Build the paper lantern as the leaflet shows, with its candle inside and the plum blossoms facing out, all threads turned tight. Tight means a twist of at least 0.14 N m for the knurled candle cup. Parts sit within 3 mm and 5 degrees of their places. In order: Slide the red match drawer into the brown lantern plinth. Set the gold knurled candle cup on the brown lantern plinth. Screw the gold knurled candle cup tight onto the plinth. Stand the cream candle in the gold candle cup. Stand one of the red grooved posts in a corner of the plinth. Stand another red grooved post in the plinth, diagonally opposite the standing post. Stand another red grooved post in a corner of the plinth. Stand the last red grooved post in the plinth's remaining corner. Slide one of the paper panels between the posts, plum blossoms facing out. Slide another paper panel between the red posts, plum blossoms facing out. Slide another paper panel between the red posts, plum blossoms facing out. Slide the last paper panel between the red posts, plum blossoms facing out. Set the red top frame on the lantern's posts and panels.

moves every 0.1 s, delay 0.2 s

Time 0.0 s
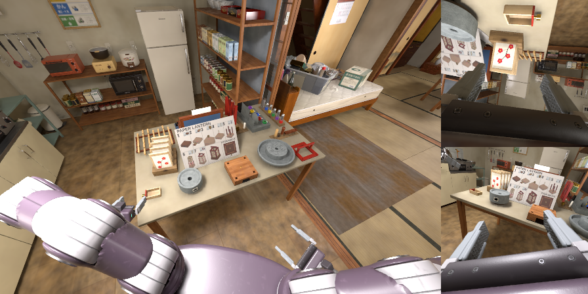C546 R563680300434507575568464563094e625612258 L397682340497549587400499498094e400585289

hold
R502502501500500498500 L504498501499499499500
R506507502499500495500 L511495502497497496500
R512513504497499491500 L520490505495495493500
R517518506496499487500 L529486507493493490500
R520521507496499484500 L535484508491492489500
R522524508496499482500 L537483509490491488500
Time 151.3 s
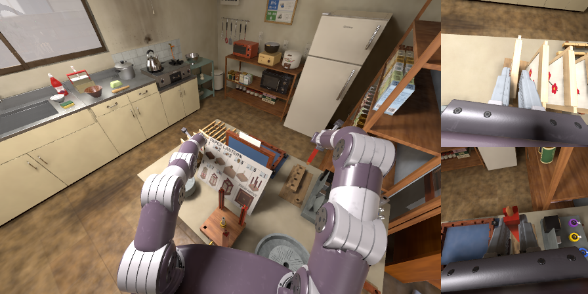C546 R628646397545565561581499442019e578570308 L445685433454570554575499566012e466617338

hold
L500497499
L499490499
L499482499
L500474498
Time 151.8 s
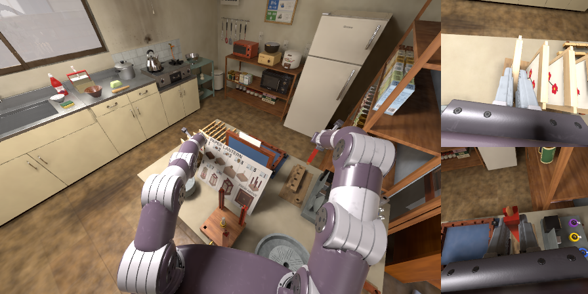C546 R628646397545565561581499442019e578570308 L445685433454571553575499566011e467617338

L500469497
L502467493500503499500
L505469487500507499500
L509470478500512500500
L512471470500515500500
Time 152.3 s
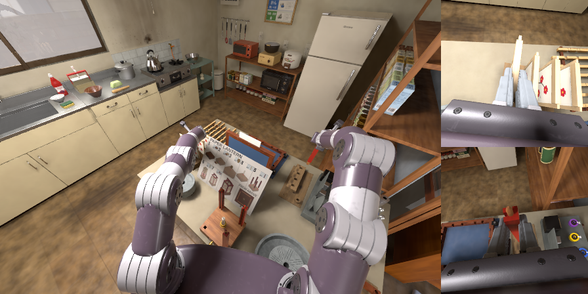C546 R628646397545565561581499442019e578570308 L446672432455571555576499565011e466606336

L514472466500517500500
L514473465499517500500
L514473466499517499500
L514473466499518499500
L514474466499518500500
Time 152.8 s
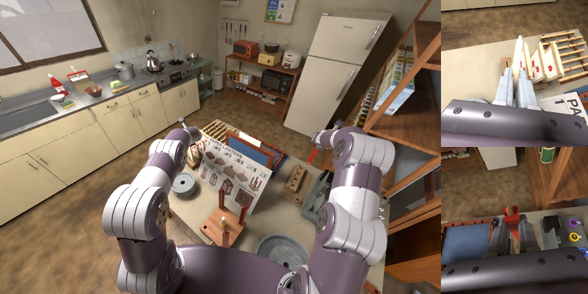C546 R628646397545565561581499442019e578570308 L452657419471570565591499542011e464584320

L514474466500517500500
L514476470500515499500
L512479474499514499500
L508484480499511500500
L505490485500507500500
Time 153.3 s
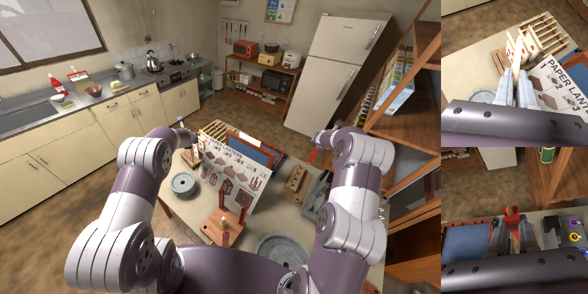C546 R628646398545565561581499442019e578570309 L460644402492570571599498513011e461566302

L503495492500504500500
hold
hold
hold
hold
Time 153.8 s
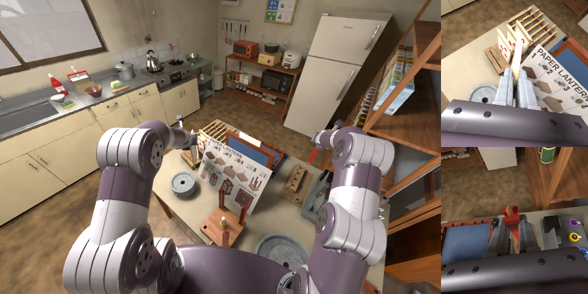C546 R628646398545565561581499442019e578570309 L463639396500570571600498501011e460557298

B499503498
B498509494
B496515490
L497499499500500499500 B494521486
B492528483
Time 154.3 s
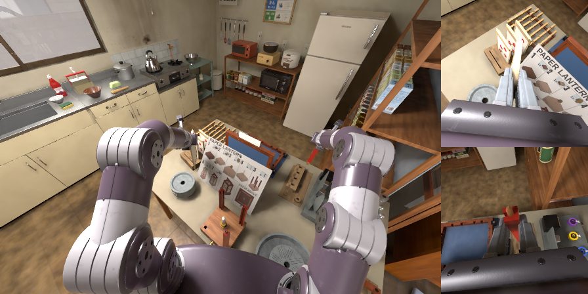C546 R628647398544565561581500442019e578570309 L462639396500570571600499501011e460557298

B490534479
B489540475
B488544471
L499500499 B487550468
B486554465
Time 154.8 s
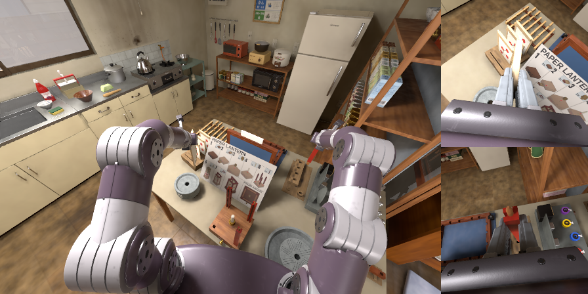C546 R628646398544565561581500442019e579570310 L463639396501570571600498501011e462557299

B485558463
B484562460
B484565458
B483568456
B482570455
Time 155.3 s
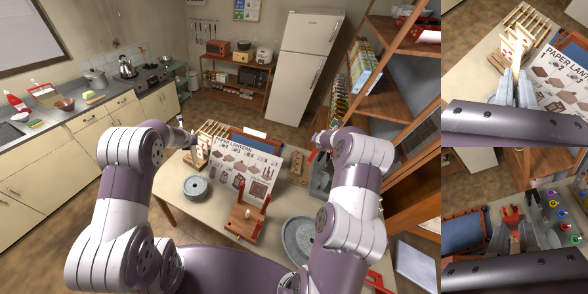C546 R628646398544565561581500442019e580570310 L463639396501570571600498501011e463557299

B482571454
B482572454
B482573454
B482573453
B482572454
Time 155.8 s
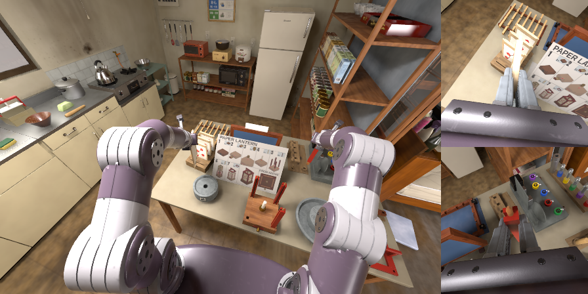C546 R628646398544565561581500442019e581570311 L463639396501570571600498501011e463557299

B482570455
B483568457
B484566457
B484564459
B485559462
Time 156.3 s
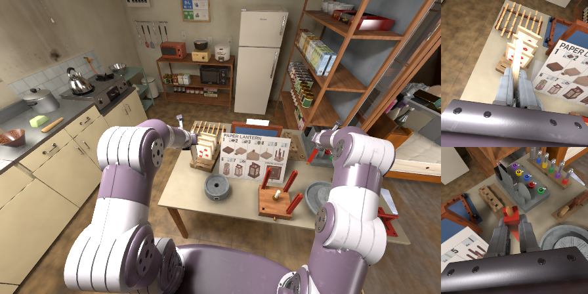C546 R628646398545565561581499442019e581570311 L463639396501570571600498501011e463557299

B485556464
B486551467
B487546470
B489541474
B491536477
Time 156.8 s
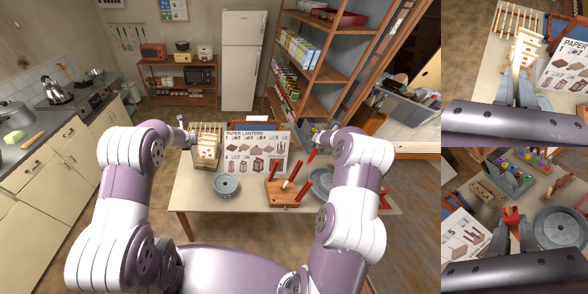C546 R629646398545565561581499442019e581570310 L463639396501570571600498501011e463557299

B492530481
B493524484
B495518488
B497511493
hold
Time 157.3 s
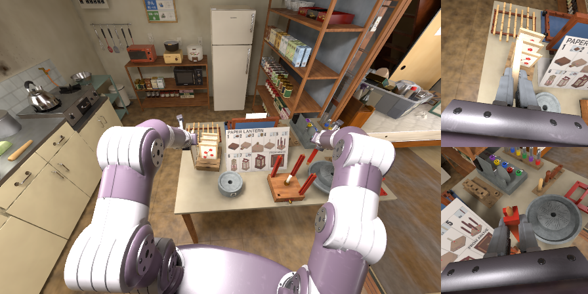C546 R629646398545565561581499442019e580570309 L463639396501570571600498501011e462557299

hold
hold
hold
hold
hold
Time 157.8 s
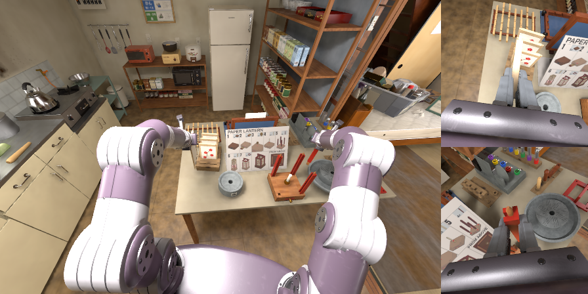C546 R628647398544565561581499442019e578570308 L463639396501570571600498501011e460557299

hold
hold
hold
R495499490
R489499481500501500500
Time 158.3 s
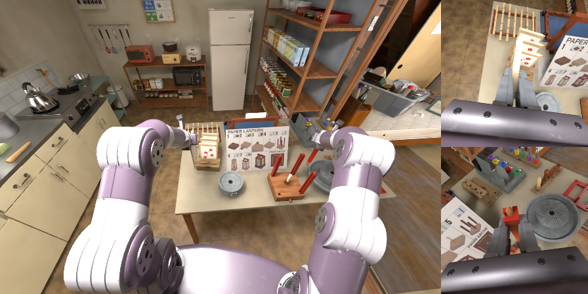C546 R628646398545565561581499442019e578570309 L463639396501570571600498501011e460557299

R481498471500504500500
R475499465500507500500
R470500465500512500500
R467501468500516500500
R468502472500518500500
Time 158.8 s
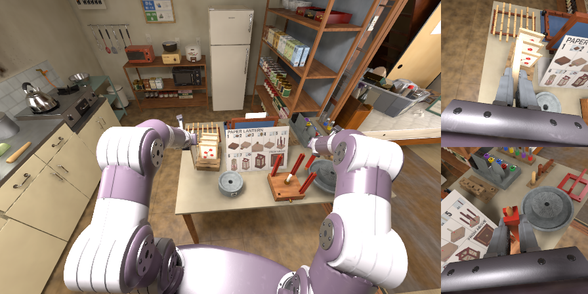C546 R620646386549565558577500436019e573565302 L463639396501570571600498501011e460557299

R469501473500519500500
R468501473499520500500
R468500473499520500500
R468501473499519500500
R468503474500519500500
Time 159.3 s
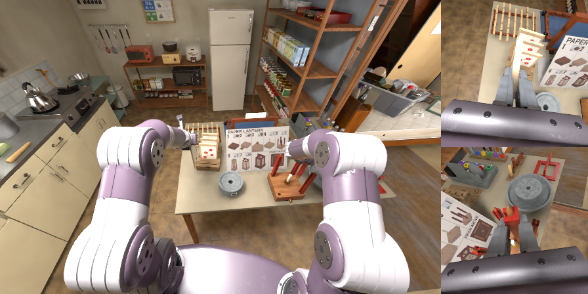C546 R604646371566564539552499415019e560560299 L463639396501570571600498501011e461557299

R470509477500519500500
R472517481499519500500
R478531489499518500500
R485542498500515500500
R494544505500509500500
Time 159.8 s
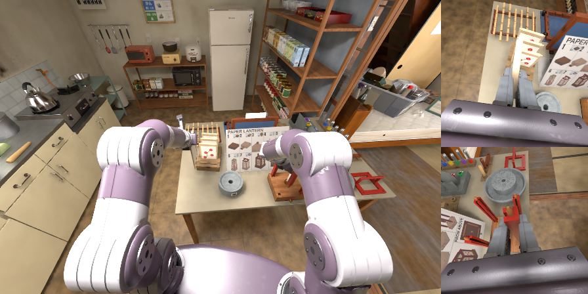C546 R589651361576563515521499402019e549563303 L463639396501570571600498501011e461557299

R500539509500504500500
R504530509
R504520506
R502510503
hold
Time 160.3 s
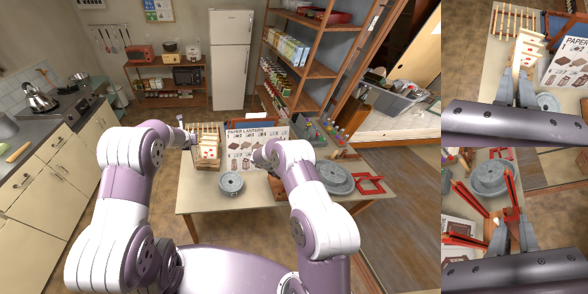C546 R587671364578563505508498400019e545580315 L463639396501570571600498501011e461557298

hold
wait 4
R501498498
hold
R501499499
hold
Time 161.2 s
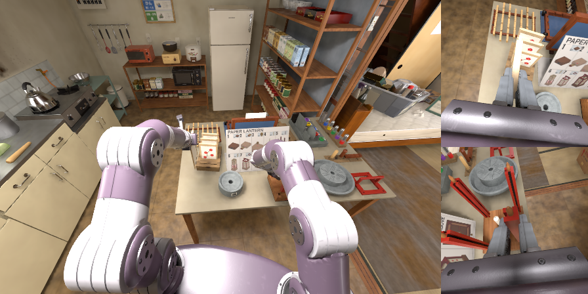C546 R587672365577563506509499400019e546583317 L463639396501570571600498501011e461557299

R500499499500500500505
R497500498
R496501497
R496502497
R497501498
R499503499
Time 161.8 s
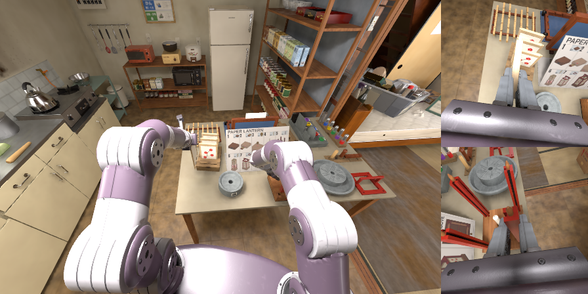C546 R587673364577563506509498400019e545583317 L463639396501570571600498501011e461557299

R500505499
R500507498
R500509498
R502511499500500501500
R503513500
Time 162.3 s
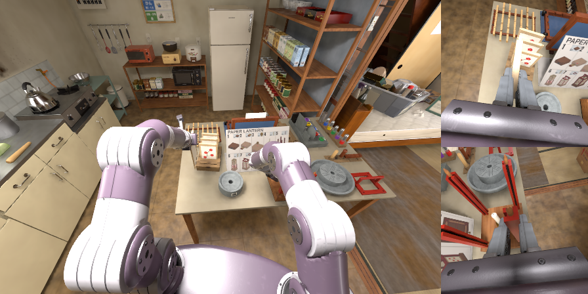C546 R586676364577563506509498400019e545585317 L463639396501570571600498501011e461557299

R502513500500500501500
R501510499
R500505499
hold
hold
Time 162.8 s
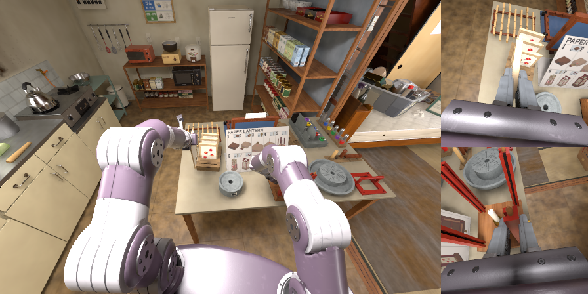C546 R587682364577564506509498400019e545589319 L463639396501570571600498501011e461557299

R501502499
R501502499500500501527
hold
R501501499
hold
R499497498 L501498497
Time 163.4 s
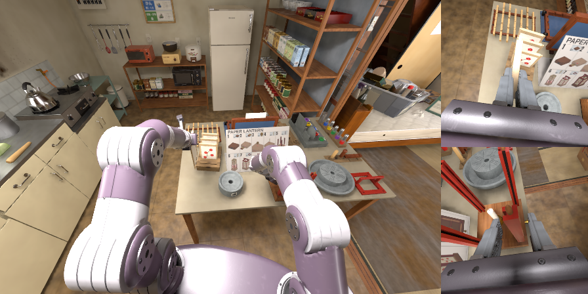C546 R587682364577564505509498400046e545590320 L463639396501570571600498501011e461557299

R493491498 L506496491
R486484499 L512493484
R479475501500498501500 L519489474
R475470505500496501503 L522486469500501500500
R479475508500495501500 L513485479500504500500
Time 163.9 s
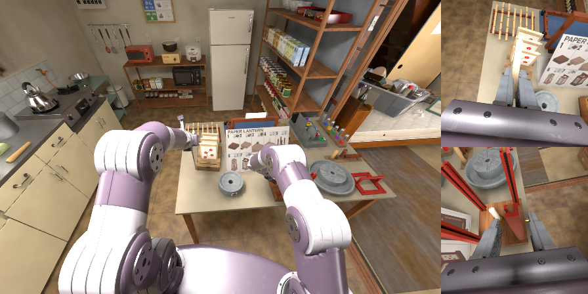C546 R584679364577564506509498400046e544587318 L465638393501570571600498501011e461557295

R486483511500495501500 L502486493499506500500
R490487513499495501500 L496488502499506500500
R490489513499494500500 L495487504500506500500
R490487512500494501500 L495485502500506500500
R490486510500494501504 L496484502501506500500
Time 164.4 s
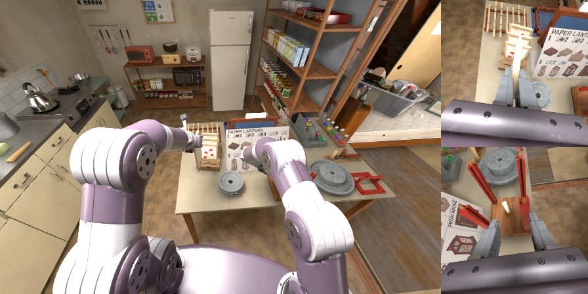C546 R574668370575565512517498402049e539580315 L470631386505571571600498495011e462548289

R490486511500493501500 L499485503501508500500
R490486512501493501500 L500485504500509500500
R490487513501493501500 L500486505499509500500
R490487513500493501500 L503485505500509500500
R490487513500493501500 L515481502500513500500
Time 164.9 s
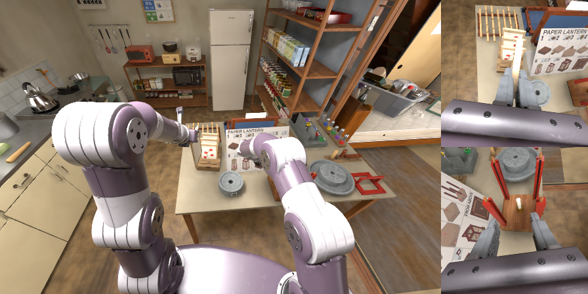C546 R569661376572567521529498404053e538577313 L469624387515570569598498481011e460541292

R491488511500494501500 L528478499500517500500
R495493506 L535478497500518500500
L536478497500518500500
L533480497500517500500
L529482497500516500500
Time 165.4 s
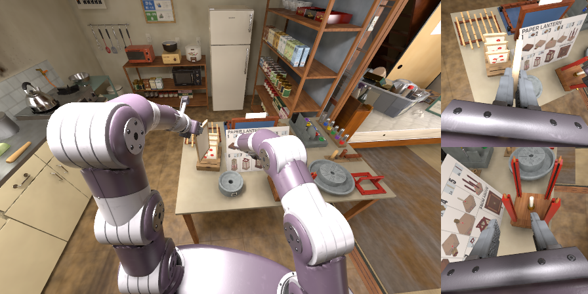C546 R564656383568568528539499408053e537575312 L478615389531571563591498458011e460540291

L522486497500512500500
L515489497500508500500
L508494498
hold
hold
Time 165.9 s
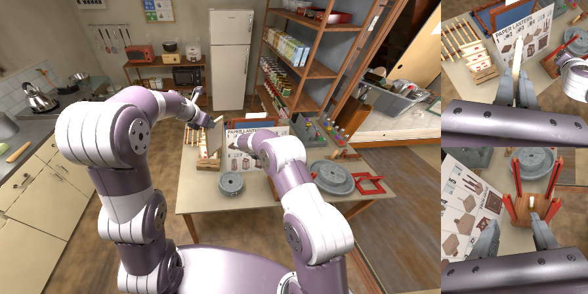C546 R564656383568568528539499408053e537575312 L491607388545572553578498437011e461541292

hold
B501500497
B503502489
B506504477
B510506465
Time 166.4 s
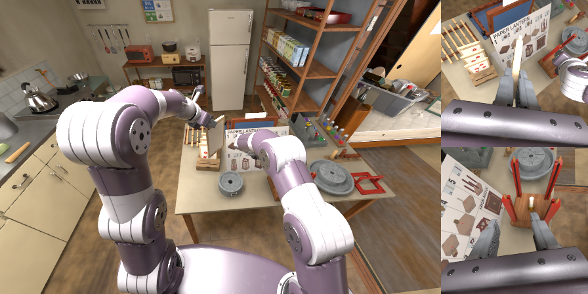C546 R564656383568568528539499408053e537575313 L492607388545572553577498437011e461541292

B513508455
B515509446
B517510437
B520511431
B521512426
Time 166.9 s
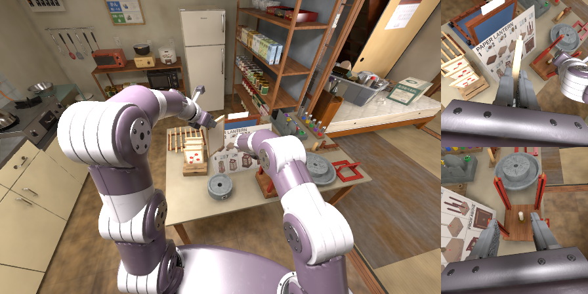C546 R564656383568568528539498408053e536575312 L492607388545572553577498437011e461541290

B522513422
B522513420
B523513419
B523512421
B521512426
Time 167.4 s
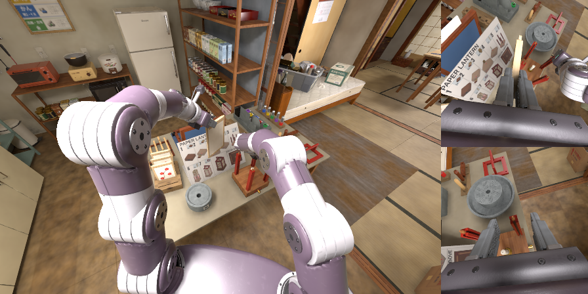C546 R564656383568568528539499408053e535575312 L492607388545572553577498437011e461541290

B520512430
B518510437
B515509445
B512507455
B510506464
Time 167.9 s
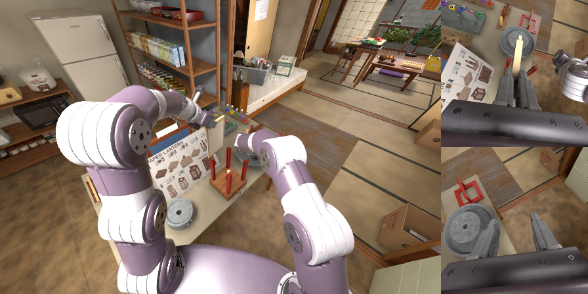C546 R564656382568568528539499408053e536575312 L492607387545572553577498437011e461541290

B507504476
B503503488
hold
hold
hold
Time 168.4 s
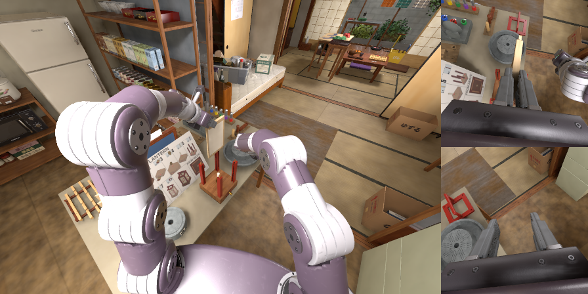C546 R564656382568568528539499408053e537575312 L492607387545572553577498437011e461541291

R501499499
hold
hold
hold
L499500499
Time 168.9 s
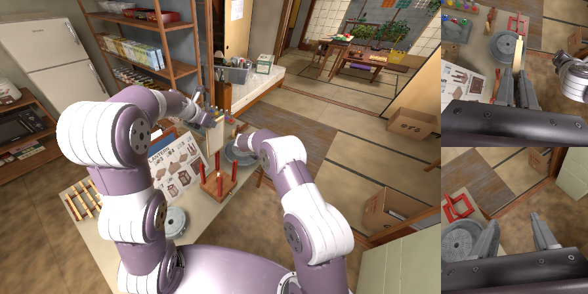C546 R564656383568568528539499408053e537575312 L492607388545572553577498437011e461541292

L495505502
L490512506501500500500
L484519510502499500500
L480523512502499500500
L482520511502499500500
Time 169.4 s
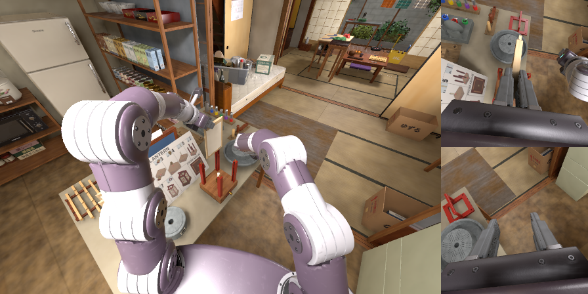C546 R564656383568568528539499408053e537575312 L489611390545571553577499437011e461542294

L488513507
L494506502
L499501499501500501500
hold
hold
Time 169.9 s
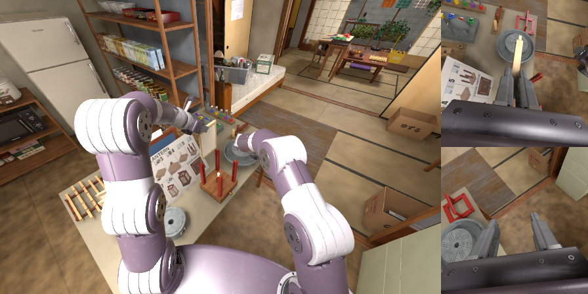C546 R564656383568568528539499408053e537575312 L482619394545570555578500437011e458544301

hold
hold
L501504498
L501510498
L501513498
L501513498
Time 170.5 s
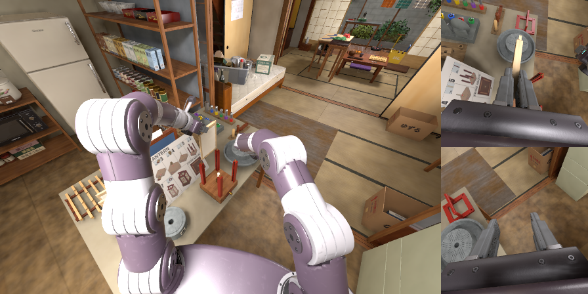C546 R564656383568568528539499408053e537575312 L482620394544570556578501437011e458545301

L501510498
L500507498
L500506499
L501507499
L501504499
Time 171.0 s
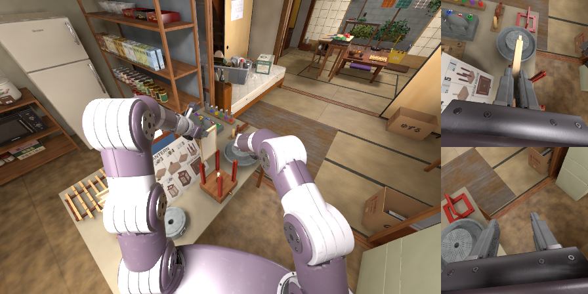C546 R564656383568568528539499408053e537575312 L482626394544570556578501437011e458546304

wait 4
L501499498
hold
hold
hold
L501507498500500500505
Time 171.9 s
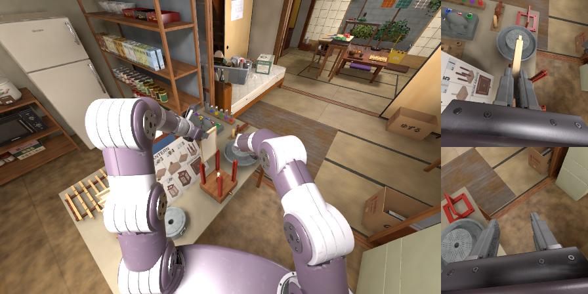C546 R564656383568568528539499408053e537575312 L482628394544570556578501437011e458547305

L501517499
L501527499
L500535499
L500539499
L500540499
L501540498
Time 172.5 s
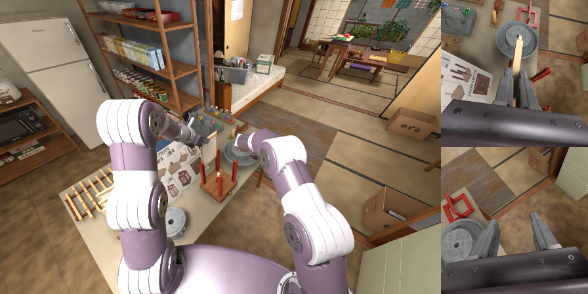C546 R564656383568568528539499408053e537575312 L482639394544570555578500437012e458551311

L500541498
L501539498
L501535499
L500529499
L500522499
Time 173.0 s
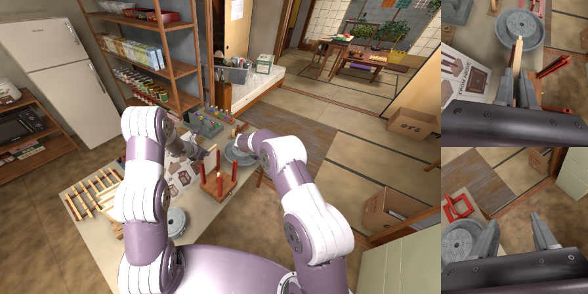C546 R564656383568568528539499408053e537575312 L482661394544571555578500437012e458562324

L500517498
L501513498
L501507498
hold
hold
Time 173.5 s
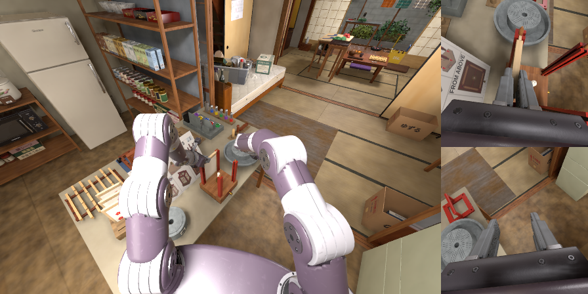C546 R564656382568568528539499408053e537575312 L482674394544571555578500437012e458571330

hold
L501501499500500500527
hold
hold
hold
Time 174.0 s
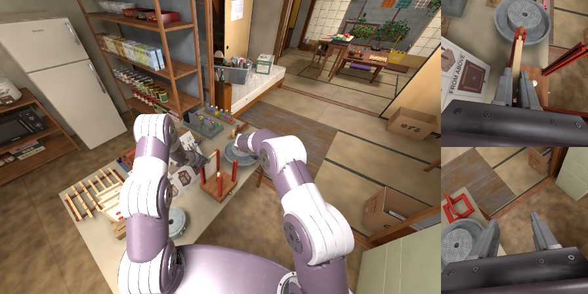C546 R564656383568568528539499408053e537575312 L482674394544571555578501437029e458571331

R498501501500499500497 L499495496
R494504507500496501500 L496490493
R490508512500493501496 L493483490
R486511517500491501500 L491477487
R486511516500491501500 L491472487
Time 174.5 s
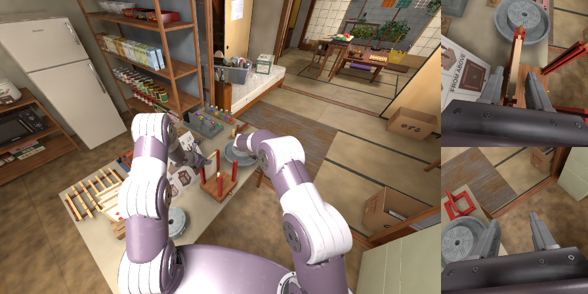C546 R562657385567568530542498409048e536576313 L481672392544570556578501437039e457570329

R489508513500492502500 L493471490
R493505508501495501500 L496473493499500499515
L499479496
R500500500500499500500 L500487499500500500500
L501494499
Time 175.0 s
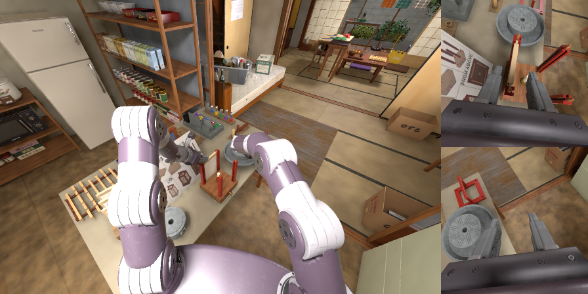C546 R556662392562569538553499415048e535581316 L477658388545570555578500438054e455559320

hold
hold
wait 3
B497500500
B488499500
B475498500
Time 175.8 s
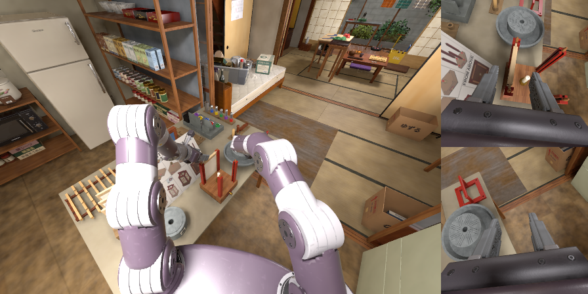C546 R556662392561569538553499415048e535581315 L477656388544570556578500438054e455557318

L500497495 B462497500
B452497501
B443496501
B437496501
B435496500
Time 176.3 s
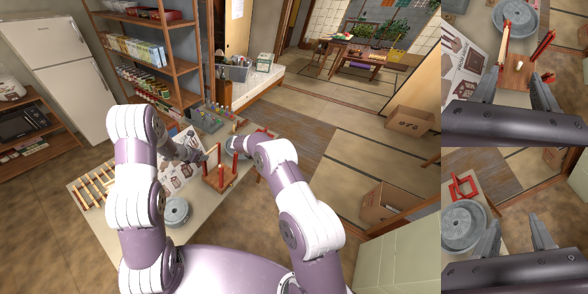C546 R556662391561569538553499415048e535580317 L477656387544570556578500438054e455557320

B436496500
B440496500
B445496501
B454496501
B464497501
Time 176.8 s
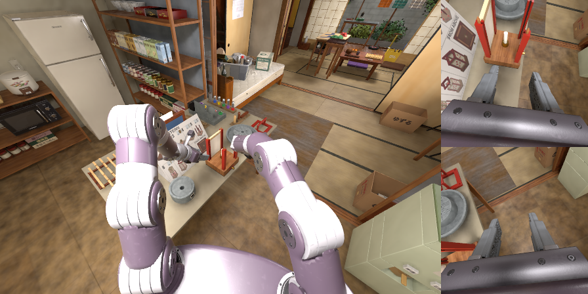C546 R556662392561569538553499415048e535581319 L477656388544570556578500438054e455557322

B478499500
B490500501
B492505509
B483514524
B469523539
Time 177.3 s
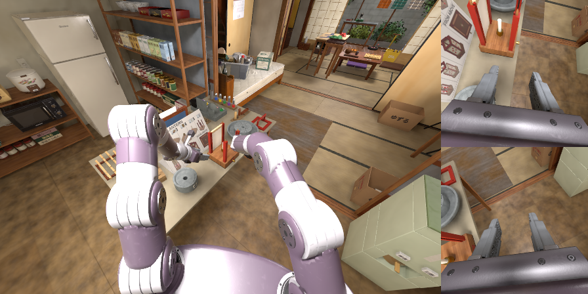C546 R556662393561569538553499416048e535581317 L477656389544570556578500438054e455557320

B459529551
B454532557
B456531556
B461527549
B472520536
